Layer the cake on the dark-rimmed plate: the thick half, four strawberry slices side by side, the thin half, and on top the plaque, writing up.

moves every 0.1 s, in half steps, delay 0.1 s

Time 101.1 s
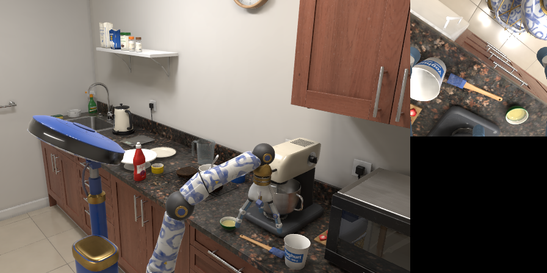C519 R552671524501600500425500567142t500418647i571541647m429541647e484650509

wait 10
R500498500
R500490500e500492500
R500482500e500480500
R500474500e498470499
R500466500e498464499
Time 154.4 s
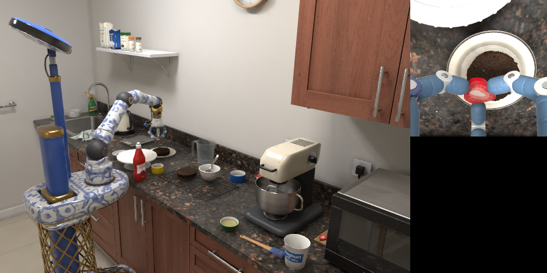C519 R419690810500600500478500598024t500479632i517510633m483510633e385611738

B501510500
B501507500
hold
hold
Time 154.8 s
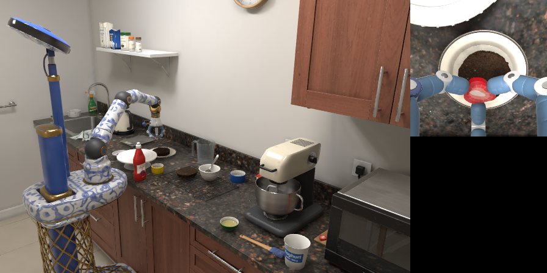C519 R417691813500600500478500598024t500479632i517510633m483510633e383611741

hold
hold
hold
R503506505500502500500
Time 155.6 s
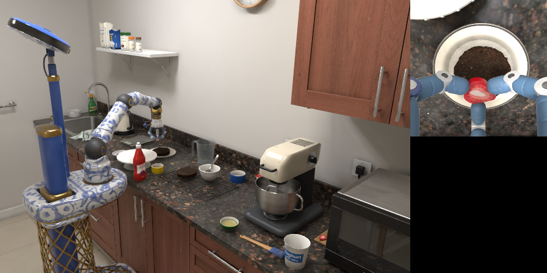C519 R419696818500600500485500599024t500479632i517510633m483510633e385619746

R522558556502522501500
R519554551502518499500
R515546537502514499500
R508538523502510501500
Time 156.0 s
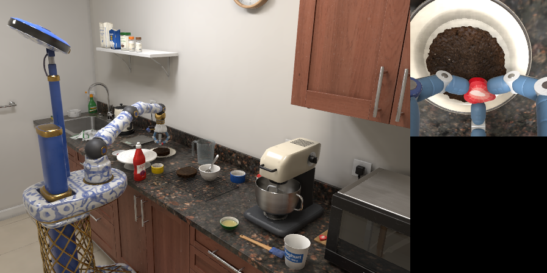C519 R423708829500600500499500600024t500479632i517510633m483510633e389639755

R505530512
R502524507
R501520502501500498500
R502510501t500499500i500500499m500500499
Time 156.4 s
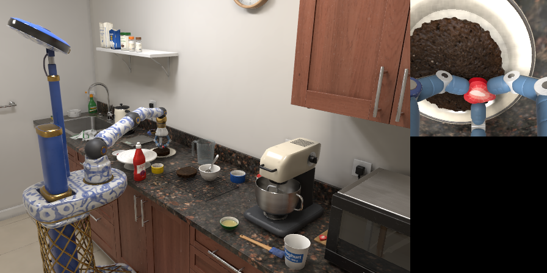C519 R423714830500600500501500600024t500479632i517510633m483510633e390645756

Rt500496500i504502499m497502500
Rt500494500i506504499m494504500
Rt500495500
R500500500
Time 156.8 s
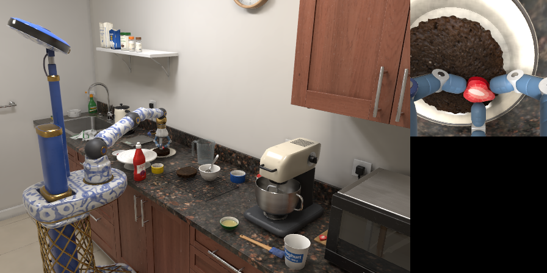C519 R424714830500600500501500600035t500474633i522513632m478513633e390645756

hold
hold
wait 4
R500486500
R501472496t500498500i502501500m498501500
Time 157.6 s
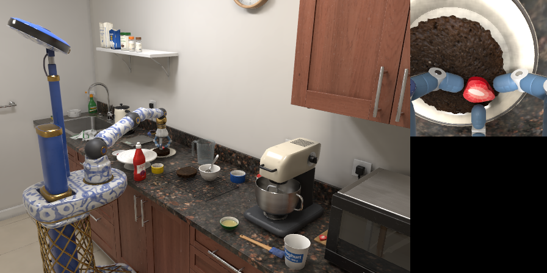C519 R424714830500600500501500600038t500473633i523513632m477514633e390645756

R503458480
R509448461500498500500
R516440432
R524440405
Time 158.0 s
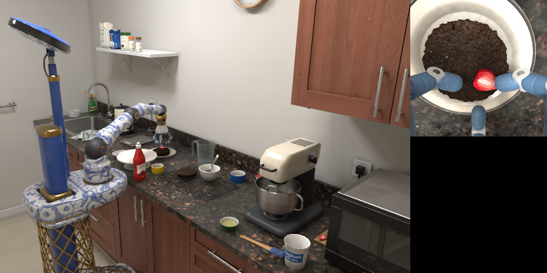C519 R425704825500600501500499600042t500471633i525514632m475515633e389628750

R527448387498498501500
R527460379498496501500
R530470375
R532476374
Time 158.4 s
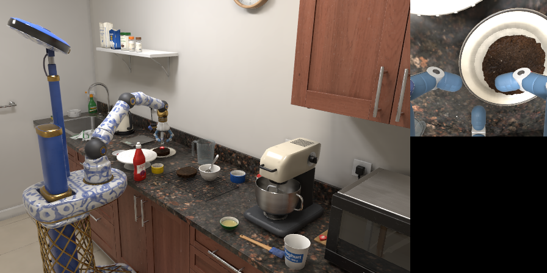C519 R431694800500600501498499600042t500471633i525514632m475515633e388605733

R532480374498498501500
R532480374
R532480374498498499500
R532480374498498499500
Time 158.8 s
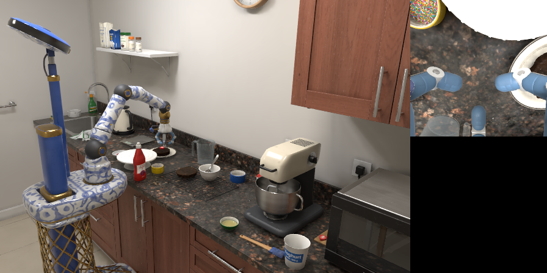C519 R439690773500600501497499600042t500471633i525514632m475515633e387593716

R532480376498498501500
R534482376498498501500
R532482376498498501500
R528482375498498501500
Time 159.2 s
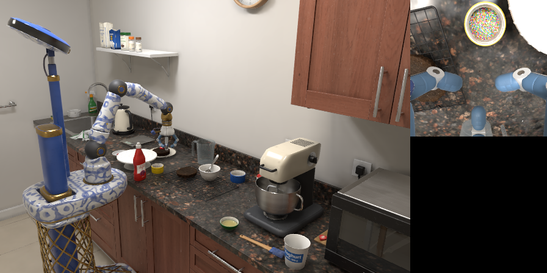C519 R446686746500600501496499600042t500471633i525514632m475515633e384587703

R516486374498498501500
R502494372498498499500
R492500371498498499500
R489506375
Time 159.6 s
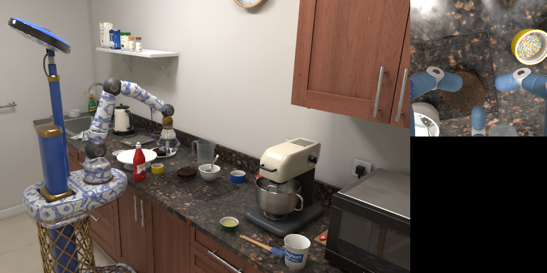C519 R448684718501600501494499600042t500471633i525514632m475515633e379583691

R491514390498498501500
R494518409
R495518436
R498512462500498500500
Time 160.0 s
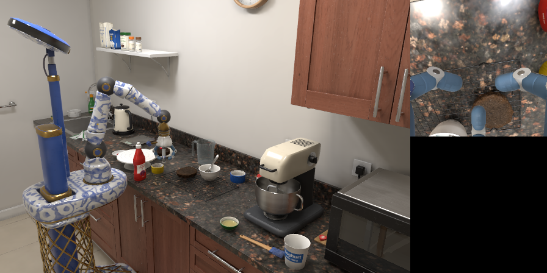C519 R446687695500600500493500600042t500471633i525514632m475515633e377582686

R498506483
hold
hold
hold
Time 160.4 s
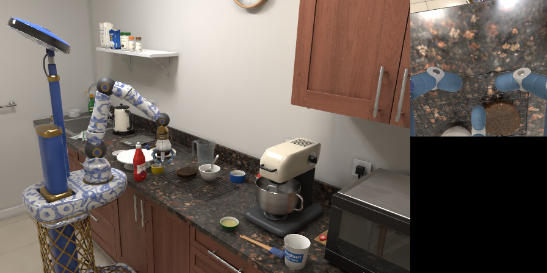C519 R446688692500600500492500600042t500471633i525514632m475515633e377582686

B500499500
B500497500
B500494500
B500490500
B499486500
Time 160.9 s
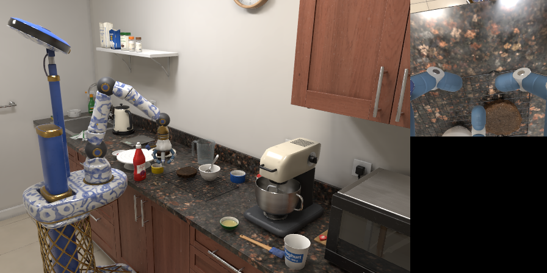C519 R447688691500600500492500600042t500471633i525514632m475515633e379582684

B499483500
B499480499
B500477499
B500474500
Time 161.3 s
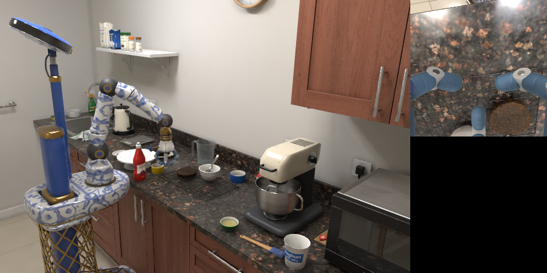C519 R452688685500600500492500600042t500471633i525514632m475515633e384582677

B499471500
B498468499
B499465499
B499462500
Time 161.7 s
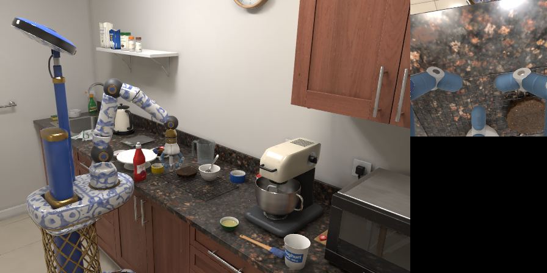C519 R461688674500600500492500600042t500471633i525514632m475515633e394582667

B499459500
B499457499
B498455499
B498453499
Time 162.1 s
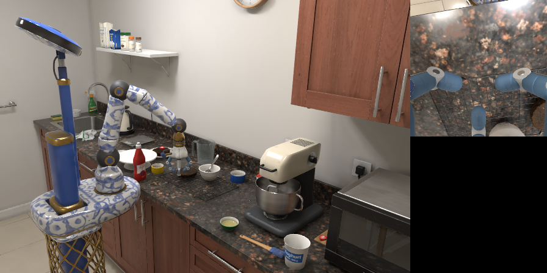C519 R473688661500600500492500600042t500471633i525514632m475515633e406582653

B498451499
B499449499
B499448499
B498446499
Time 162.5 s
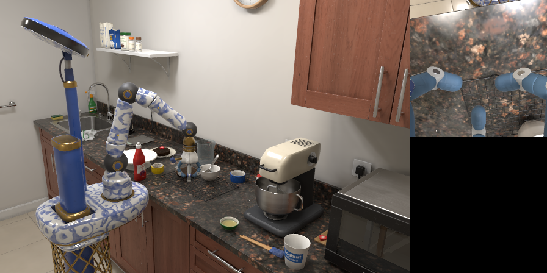C519 R487688644500600500493500600042t500471633i525514632m475515633e420582636

B498445499
B498444500
B498443499
B498443499
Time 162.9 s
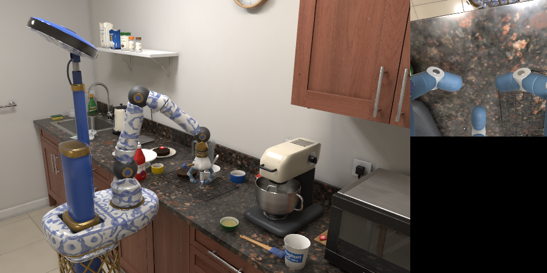C519 R503688626500600500493500600042t500471633i525514632m475515633e436582617

B498442499
B498442499
B498442499
B499442499
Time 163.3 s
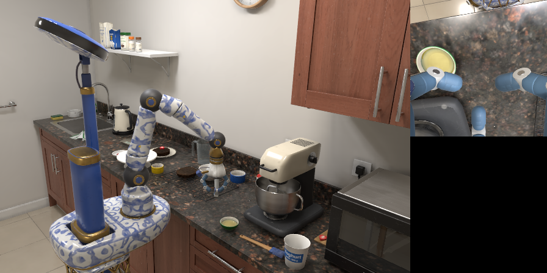C519 R520688606500600500493500600042t500471633i525514632m475515633e453582598

B499443499
B498443499
R500500500 B498444499
B498445500
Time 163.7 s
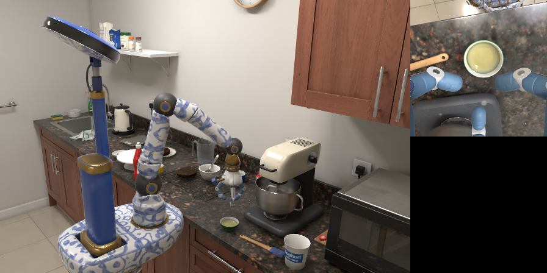C519 R536688586500600500494500600042t500471633i525514632m475515633e469582579

B498446500
B498448499
B499449499
B499451499
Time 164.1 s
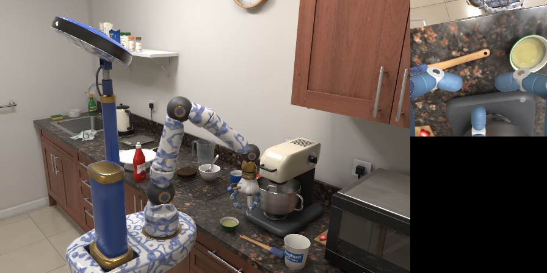C519 R551688568500600500494500600042t500471633i525514632m475515633e484582561

B499453499
B498455499
B498457499
B499460499
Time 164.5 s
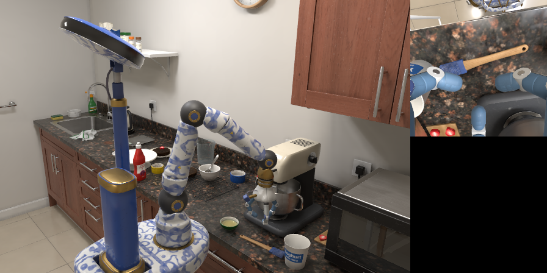C519 R565688553500600500494500600042t500471633i525514632m475515633e497582546

B499463500
B499465500
B499467500
B499470499
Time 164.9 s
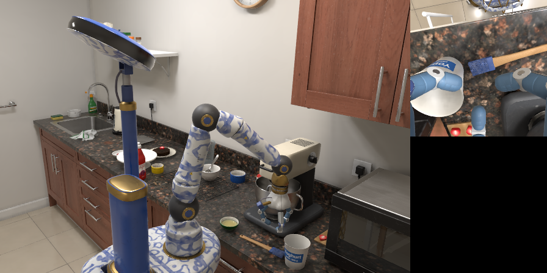C519 R575688540500600500494500600042t500471633i525514632m475515633e507582534

B499474499
B499477500
B499480500
B500483500
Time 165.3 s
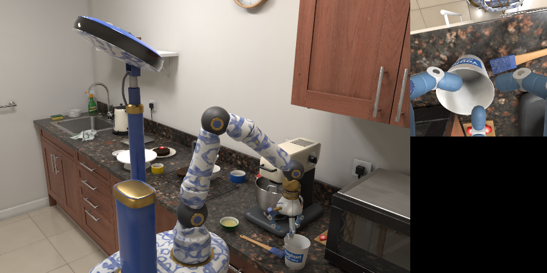C519 R582688531500600500494500600042t500471633i525514632m475515633e514582526

B500487500
B500490500
B500494499
B500497500
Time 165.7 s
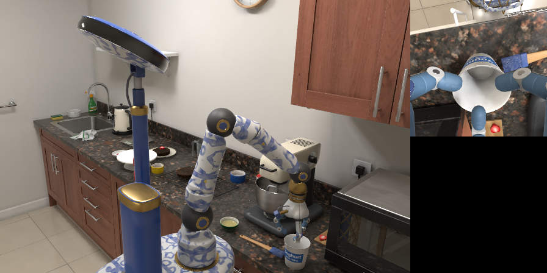C519 R586688527500600500494500600042t500471633i525514632m475515633e517582523

hold
hold
hold
R508500508
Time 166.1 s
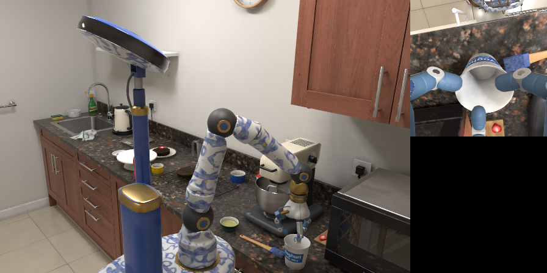C519 R586688527500600500494500600042t500471633i525514632m475515633e517582523

R516500519
R530502535
R544504551500498500500
R556506567
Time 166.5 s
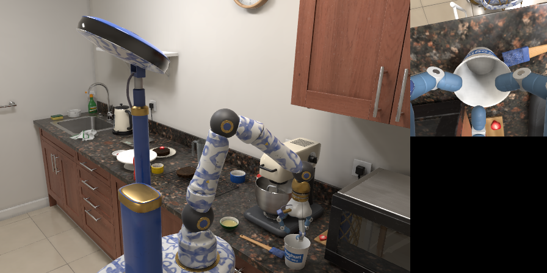C519 R591688533500600500494500600042t500471633i525514632m475515633e523584526

R564506576
R568512579
R568520577501498498500
R564528569
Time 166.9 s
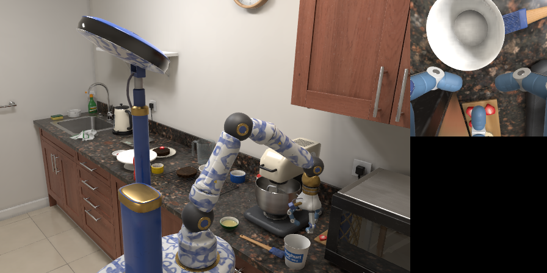C519 R605691549499600500493500600042t500471633i525514632m475515633e536591535

R560534560501498498500
R558540553
R555546550502498499500
R551548547
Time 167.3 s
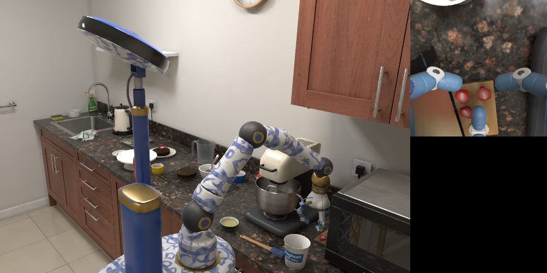C519 R618699563499600499491501600042t500471633i525514632m475515633e549602543

R545544539501498498500
R532532527
R520518518
hold
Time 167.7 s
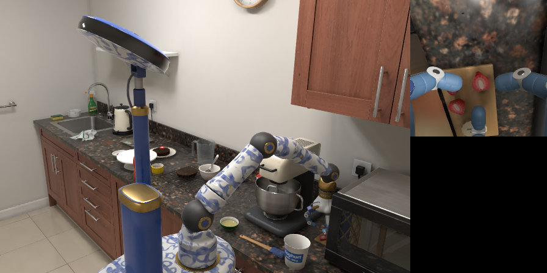C519 R626707570499600499490500600042t500471633i525514632m475515633e556611548

R502502501
hold
R500500500
R500502500t500503500i498499500m503498500
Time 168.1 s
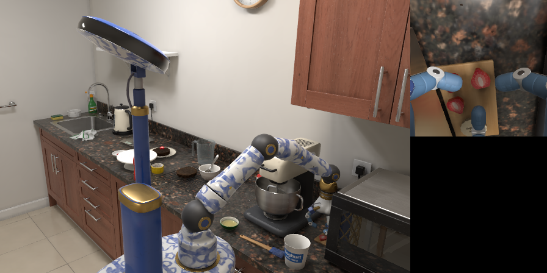C519 R627707571500600500490500600042t500471633i525514632m475515633e556611548

R503512503500496500500t500503499i498499499m503498499
R506524508500492500500
R511538513500488500500t500501500i499500500
R515548514500486500500i499499500m502499499
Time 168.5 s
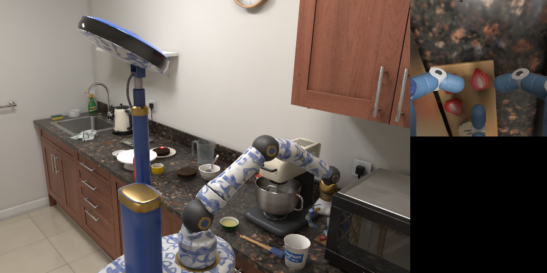C519 R627711572500600500486500599037t500474632i524514632m477513632e559615549

R512544509500490500500i499499500
R505532505m501500500
R499522502502498499500i500500501m499501501
R500520500
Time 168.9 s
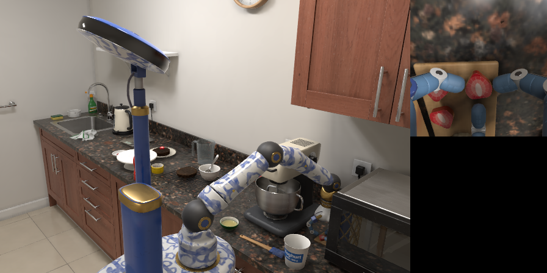C519 R629720574499600500480500598035t500474632i523513632m479513632e562619550

R501512498
Rt500502501i498499501m502499501
Rt500504501i496498501m503498501
hold
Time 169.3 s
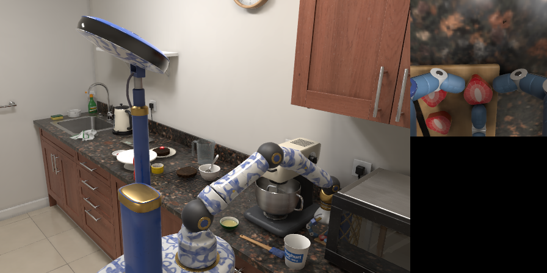C519 R630721574500600501480500598034t500475632i522513632m479513632e562620550

Rt500504500i496498500m504497500
Ri496497500
Rt500503500m504498500
Ri496497501m504498501
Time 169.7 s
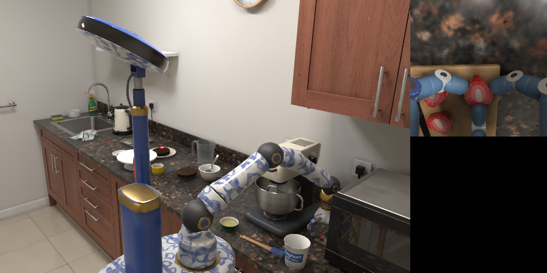C519 R630721574500600500480500598025t500479632i518510632m482510632e562620550

Rt500503500
Rt500504500i496497500m504498500
Rt500501499i497499499m502499499
Rt500502499m503498498
Ri497498498
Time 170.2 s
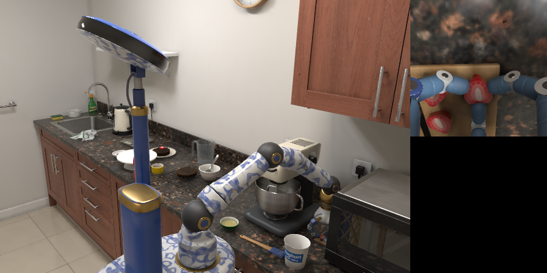C519 R630721574500600501480499598024t500479633i517510633m483510633e562620550

hold
hold
R498500499t500501500m502499500
R498494499
R500484500i498499500
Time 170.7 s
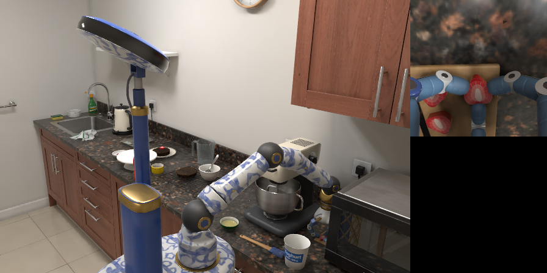C519 R629721574500600500480500598024t500479633i517510632m483509633e562619549

R499474498
R492462492
R484452483
R467442470e462448488
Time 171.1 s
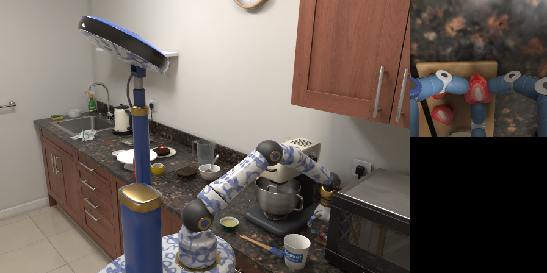C519 R628714573500600501480500598024t500479633i517510633m483510633e559614548

R452436456
R445432450
R441432449
R430438454498500501500
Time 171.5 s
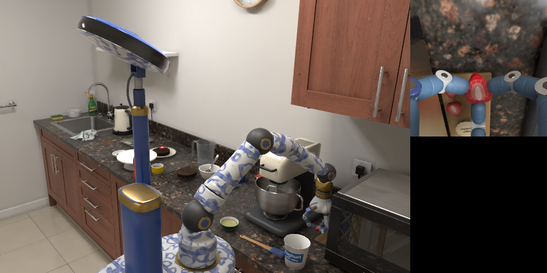C519 R618700563501600501480499598024t500479633i517510633m483510633e546599541

R415448462
R396466478
R382482491
R375492501
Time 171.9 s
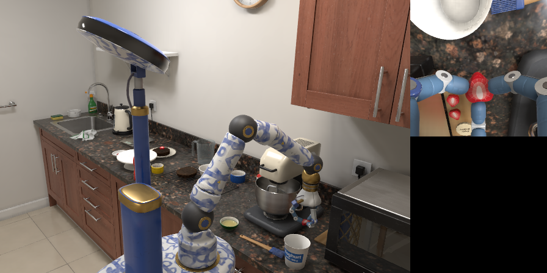C519 R598691557501600501480500598024t500479633i517510633m483509633e528587534

R375498510
R377500525
R381500542
R392500562
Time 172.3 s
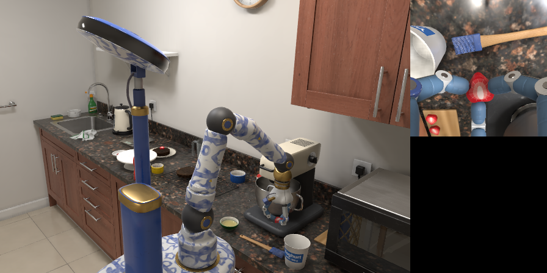C519 R572691560501600500480500598024t500479633i517510633m483509633e511582527

R401500575
R408500585
R413500590
R420500596
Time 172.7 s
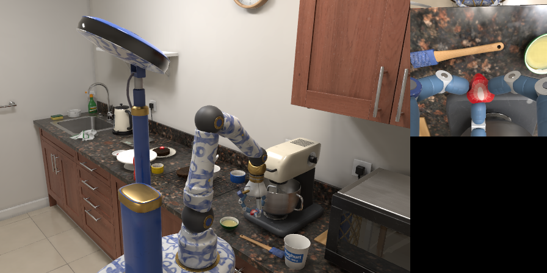C519 R550691577501600500480500598024t500479633i517510633m483509633e506581527

R427500602
R442500613500498500500
R463500621
R491502624
